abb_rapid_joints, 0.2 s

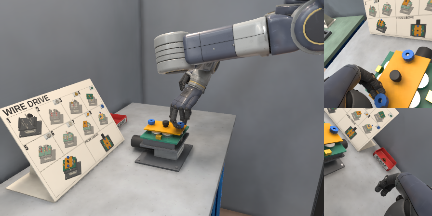R joints 79 92 -110 114 66 -36 27, 443 -272 192, 0 0 -100, 94 34 0, 70, tips 15 5 124, 24 89 125, 7 89 125, -10 40 66, -21 39 60. L joints -1 77 -102 88 58 -105 153, 420 -1 141, 2 -10 -99, -50 -86 7, 19, tips 15 -29 124, 24 -62 126, 6 -63 124, -10 -43 56, -22 -42 51. Torso joints 680. Base. Camera 190 797 486, 34 -88 -33, -93 -35 0
T_ROB_R: MoveAbsJ [78.6,91.6,-110.2,114.1,66.1,-36.2,26.9], vmax, fine, tool0;
T_ROB_R: g_MoveTo 69.7;
T_ROB_R: Set_thumb [15.0,4.5,124.0];
T_ROB_R: Set_index [24.0,89.3,125.2];
T_ROB_R: Set_middle [6.5,89.2,124.9];
T_ROB_R: Set_ring [-10.2,40.4,66.0];
T_ROB_R: Set_little [-21.3,39.3,59.7];
T_ROB_L: MoveAbsJ [-1.0,76.7,-102.4,88.2,58.3,-105.0,153.0], vmax, fine, tool0;
T_ROB_L: g_MoveTo 18.6;
T_ROB_L: Set_thumb [14.9,-29.0,124.3];
T_ROB_L: Set_index [24.1,-62.2,125.8];
T_ROB_L: Set_middle [5.6,-63.0,124.4];
T_ROB_L: Set_ring [-9.9,-43.0,56.0];
T_ROB_L: Set_little [-21.9,-42.1,50.8];
Set_torso [680.2];
Set_base [0.0,0.0,0.0];

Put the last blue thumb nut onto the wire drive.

T_ROB_R: MoveAbsJ [78.4,91.6,-110.1,114.0,66.1,-36.2,26.9], vmax, fine, tool0;
T_ROB_R: g_MoveTo 70.2;
T_ROB_R: Set_thumb [15.1,4.6,124.0];
T_ROB_R: Set_index [24.0,89.4,125.2];
T_ROB_R: Set_middle [6.6,89.4,124.9];
T_ROB_R: Set_little [-20.9,39.4,59.9];
T_ROB_L: MoveAbsJ [6.0,81.2,-109.8,99.4,49.9,-90.8,133.2], vmax, fine, tool0;
T_ROB_L: g_MoveTo 3.7;
T_ROB_L: Set_thumb [17.3,-51.8,116.9];
T_ROB_L: Set_index [22.0,-50.4,121.5];
T_ROB_L: Set_middle [5.5,-53.1,120.0];
T_ROB_L: Set_ring [-10.0,-43.2,56.0];
T_ROB_L: Set_little [-21.5,-42.1,50.7];
